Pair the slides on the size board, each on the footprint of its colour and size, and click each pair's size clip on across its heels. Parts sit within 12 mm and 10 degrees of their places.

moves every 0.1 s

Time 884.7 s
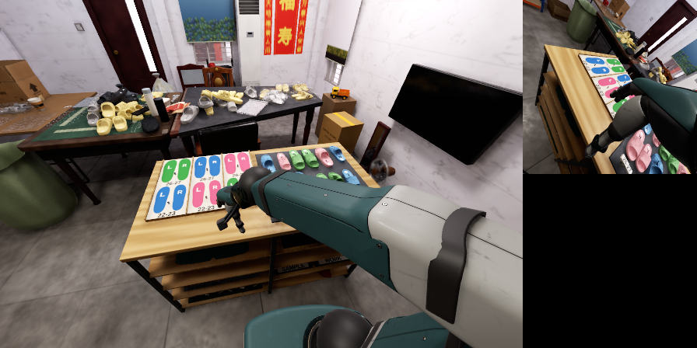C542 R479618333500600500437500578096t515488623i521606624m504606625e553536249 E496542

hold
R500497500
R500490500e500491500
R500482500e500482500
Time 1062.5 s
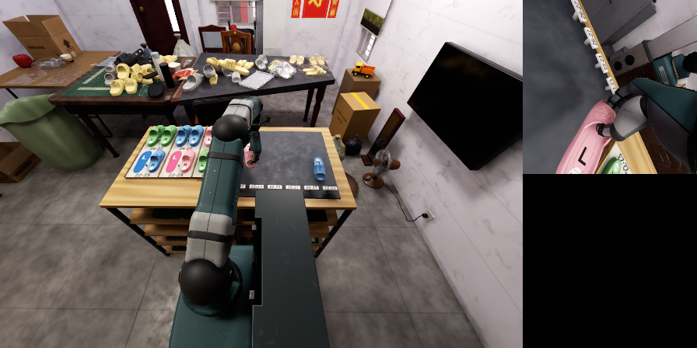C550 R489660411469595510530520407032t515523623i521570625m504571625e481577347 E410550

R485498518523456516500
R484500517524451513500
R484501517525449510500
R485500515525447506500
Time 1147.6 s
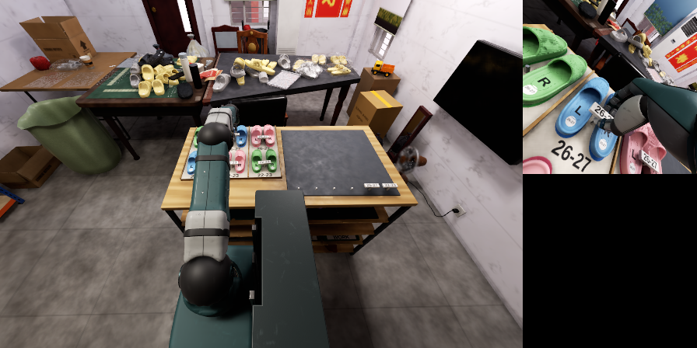C550 R462669465500600501496499600015t516532624i521561625m505561625e469587353 E410550

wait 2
R500500500
R500502500
R500504500
R500506500
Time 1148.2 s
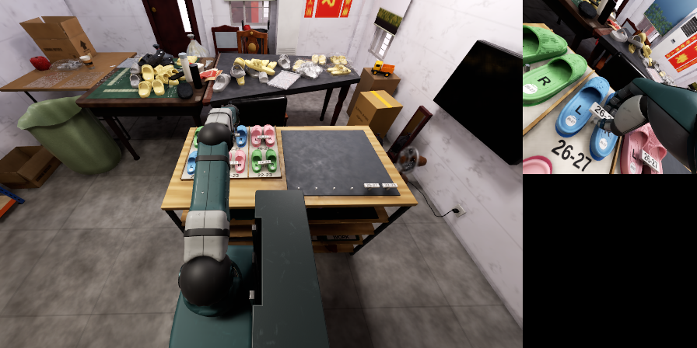C550 R462670465500600501496499600015t516532624i521561625m505561625e469587353 E410550

R500506500
R500506499
R500505499
R500506500t501518494
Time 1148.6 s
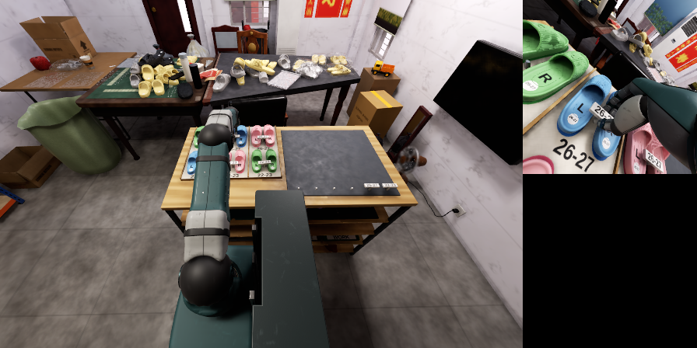C550 R462672465500600502496498600015t516532624i521561625m505561625e469588353 E410550

R500505500
R500503500
hold
hold
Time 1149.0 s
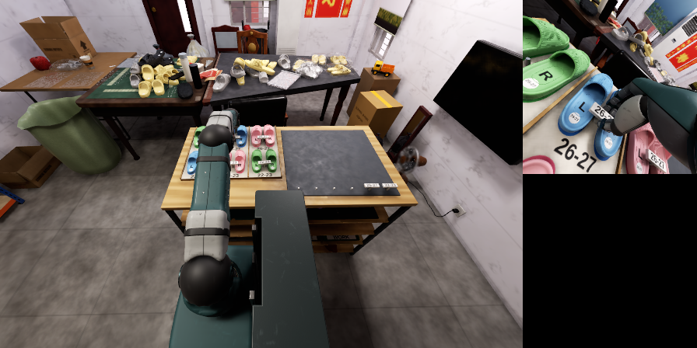C550 R462674465500600501496499600015t516532624i521561625m505561625e469589354 E410550

R500499500t501514496i500490497m500495498
R500498500t500505499i500497499m500498499
R500496499t500499500i500501500m500501500
R500495498t500497500i500503500m500503500
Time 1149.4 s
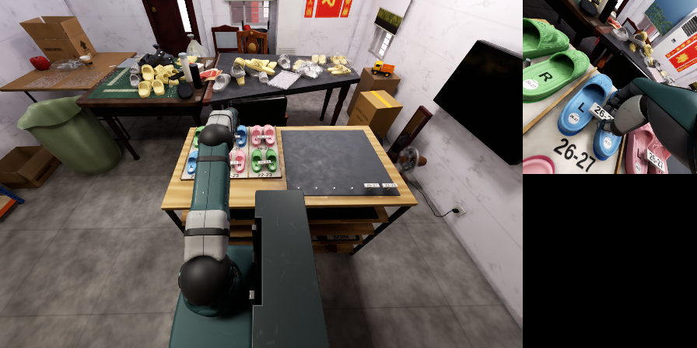C550 R462672465500600502496498600018t516530625i521562626m504563625e469589353 E410550

R499494496t500495500i500505500m500505500
R499494492t500495500i500506500m500506500
R498494489499500500500t500497500i500504500m500504500
R498497487
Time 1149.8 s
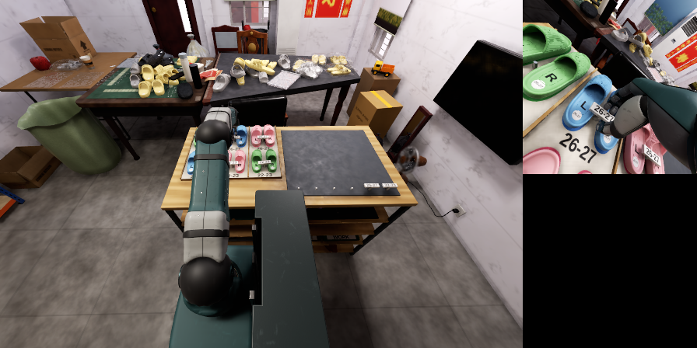C550 R461670462500600501496499600028t516525625i521568626m504568625e469584352 E410550

R499500491499500500500
R500502496t499500500
R500503500
R500504500
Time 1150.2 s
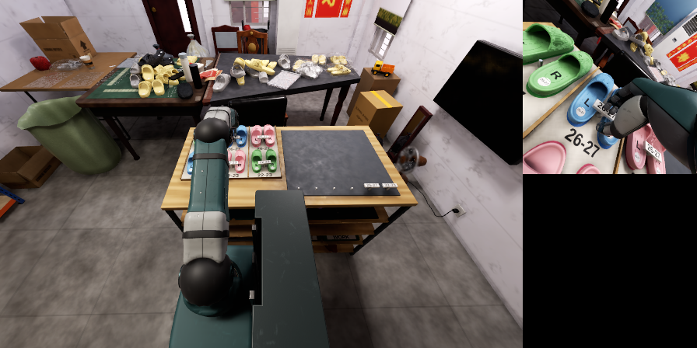C550 R461671460500600500496500600028t515525625i521568626m504568625e469582351 E410550

R500505500
R500507499
R500510499499500500500
R500514499
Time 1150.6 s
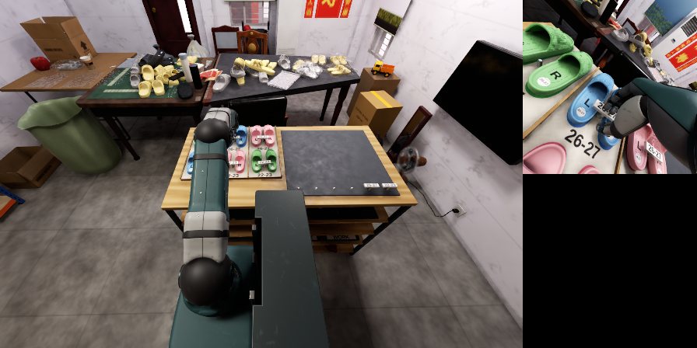C550 R461672461500600502496498600027t515525625i521567625m504568625e469582351 E410550

R500517499
R501519498
hold
Rm500502502
Ri500504502m499503502
R501518497i500505502
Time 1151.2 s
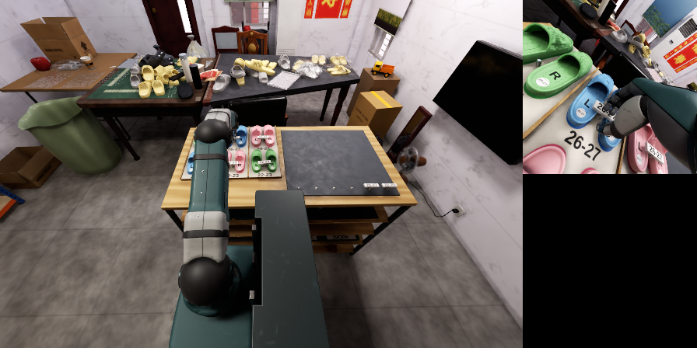C550 R461672462500600503496497600025t515525625i521565624m504566624e469583352 E410550

Ri500506502m499504503
hold
R501517497i501508502m500506503
R501511497i501509502
R501503497i501509502m500507503
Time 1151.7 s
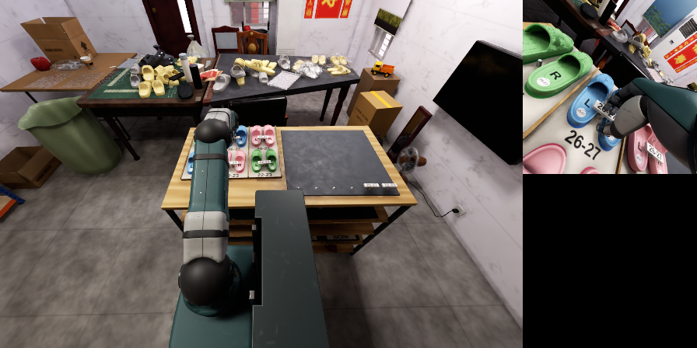C550 R461672461500600503496497600027t515525625i521567625m504567625e469582352 E410550

R501492493i501508502
R503480487i501506501
R505476474499501500500i500499500m500500499
R507481460i500495499m500497498
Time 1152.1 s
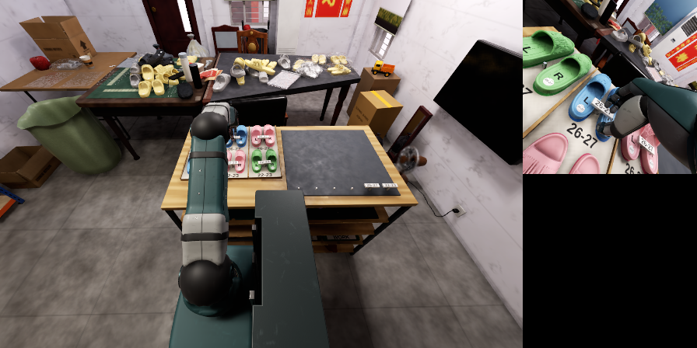C550 R462665454500600501497499600033t515525625i522574627m504573627e469573346 E410550

R509490448499501500500i499495499
R510497438499502500500m500498499
R510500432
R510500430499502500500m500499500
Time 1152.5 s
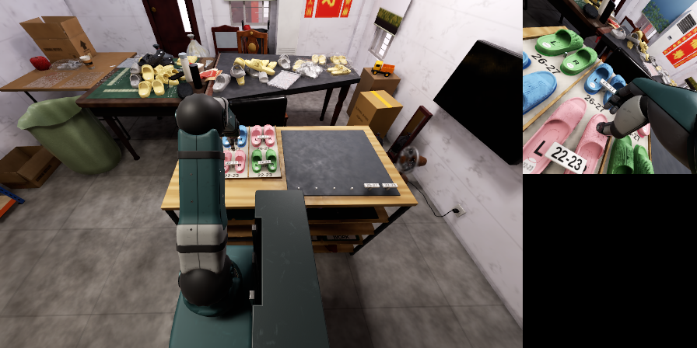C550 R466663429500600501499499600029t515525625i521569626m504570625e471555331 E410550

R509500430
R508500431499501500500
R507501432499501500500
R506502435499502500500
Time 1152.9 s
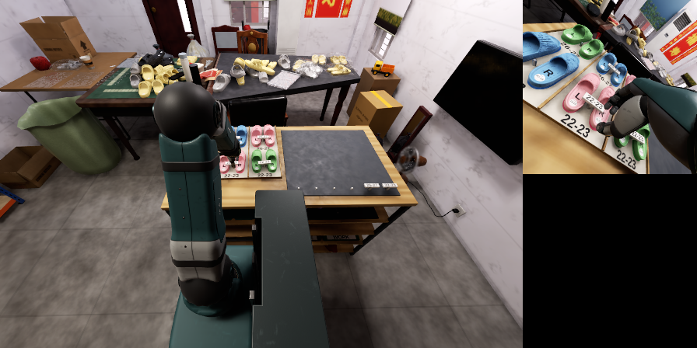C550 R469663400500600501501499600029t515525625i521569626m504569625e472542314 E410550

R505508444
R504514456
R503515472
R502513484
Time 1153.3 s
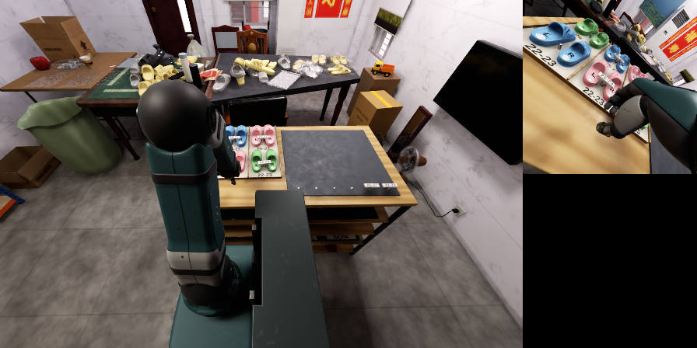C550 R471667381500600501503499600029t515525625i521569626m504569625e473539307 E410550

R501507493
R500502498
hold
hold
hold
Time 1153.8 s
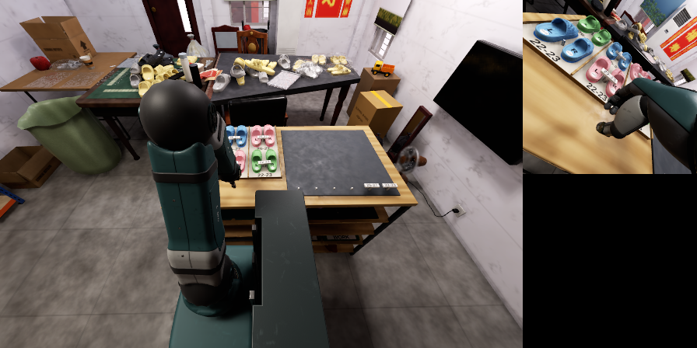C550 R471669379500600500503500600029t515525625i521569626m504569625e473539307 E410550

B497500500
B490500500
B483500501
B476500501
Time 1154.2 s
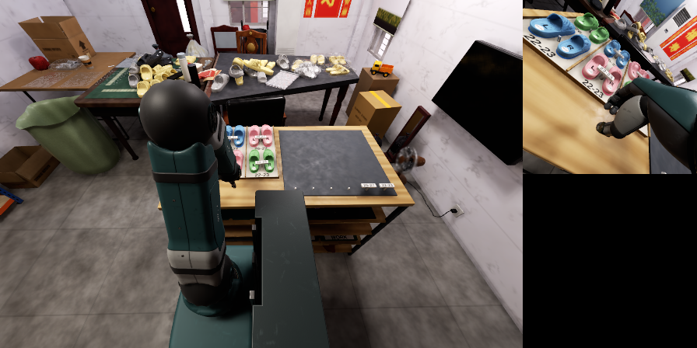C550 R471669379500600500503500600029t515525625i521569626m504569625e471539307 E410550

B469500501
B463500501
B457500502
B451500502
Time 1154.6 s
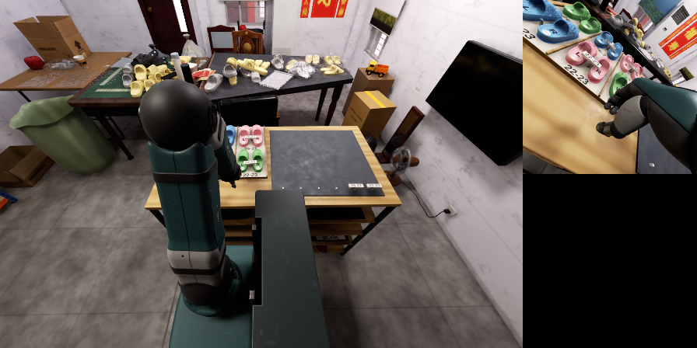C550 R471669379500600500503500600029t515525625i521569626m504569625e470539307 E410550

B446500502
B441500503
B437500503
B434500503
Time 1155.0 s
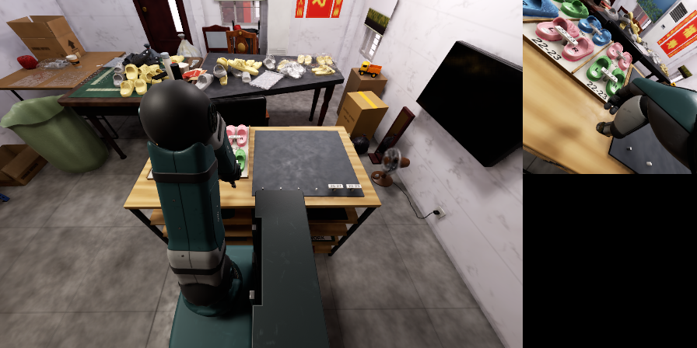C550 R471669379500600500503500600029t515525625i521569626m504569625e469539307 E410550

B431500502
B429500503
B427500503
B427500503
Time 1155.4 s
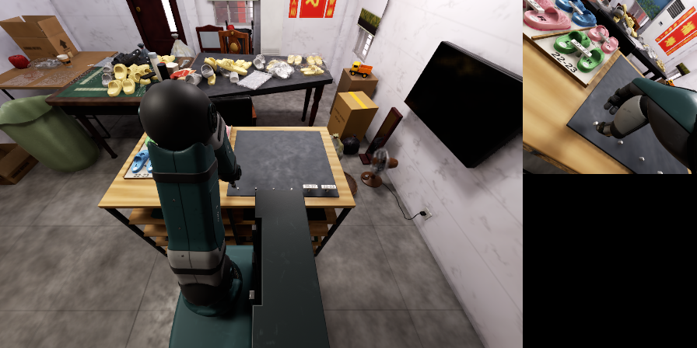C550 R471669379500600500503500600029t515525625i521569626m504569625e469539307 E410550

B426500503
B427500503
B428500503
B430500503
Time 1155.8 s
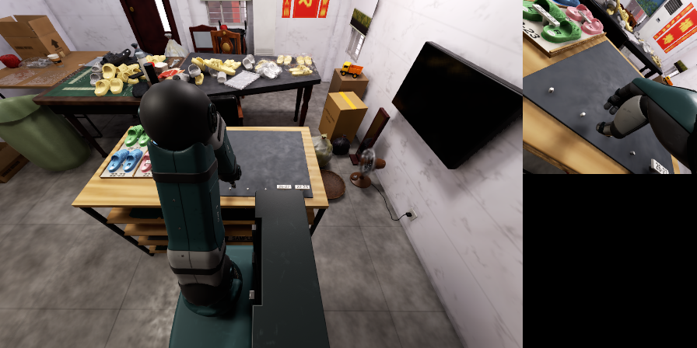C550 R471669379500600500503500600029t515525625i521569626m504569625e469539307 E410550

B433499503
B436500502
R499500500500500500500 B440500500
B444500501
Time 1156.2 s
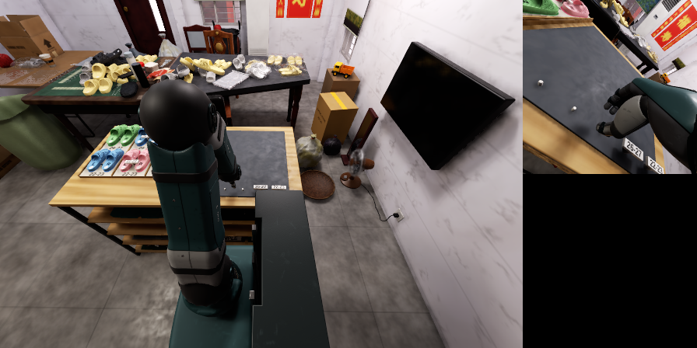C550 R471669379500600500503500600029t515525625i521569626m504569625e469539307 E410550

B449500503
B455500502
B461500501
B467500501
